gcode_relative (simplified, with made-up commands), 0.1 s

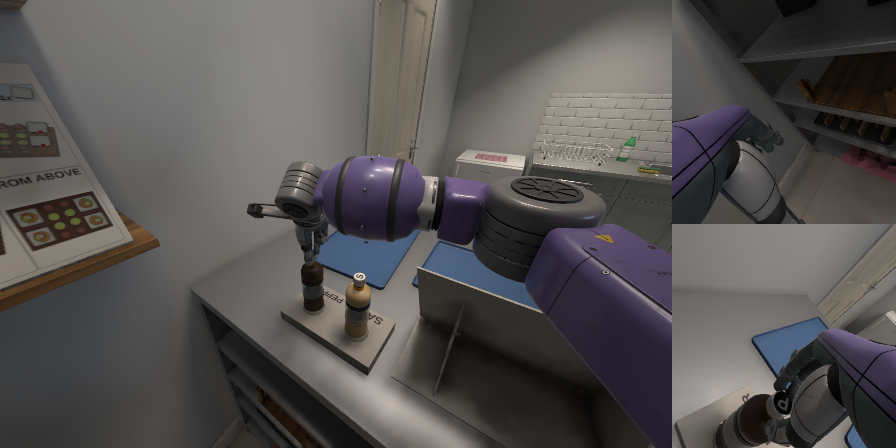R 594 2 1099, 0 -1 -100, 98 -17 0, 30, tips 15 24 124, 24 69 125, 6 70 126, -10 41 62. L 303 200 654, 0 -1 -100, -96 -30 0, 96, tips 15 12 123, 21 -106 124, 4 -106 125, -13 -107 122. Base. Head -6 29. Camera 130 -9 1430, 87 -9 -48, -10 -100 0

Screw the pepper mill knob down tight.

T1 G91 G1 X0.0 Y0.2 Z0.3 A-0.2 B0.1 C11.5 S31.0
T1 M100 (ring) 0.0 -0.5 0.9
